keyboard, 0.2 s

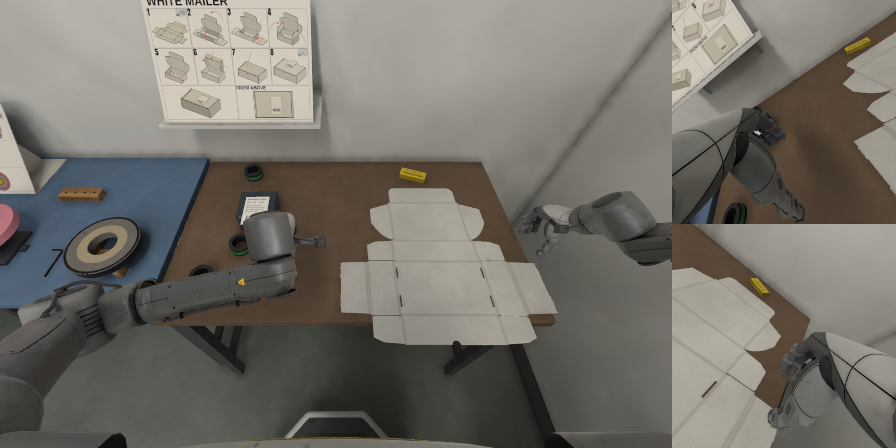R 527 648 455, 1 100 -9, -2 9 100, 59, tips 13 13 134, 25 88 135, 6 89 135, -11 89 131. L -110 605 401, 0 100 -1, 12 -1 -99, 97, tips 9 5 134, 25 -108 136, 6 -107 135, -11 -108 132. Base. Head 0 52. Camera 780, 0 78 62, 100 0 0

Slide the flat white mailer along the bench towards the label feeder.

R> d11 r1 s8 k1 e1 L> x1
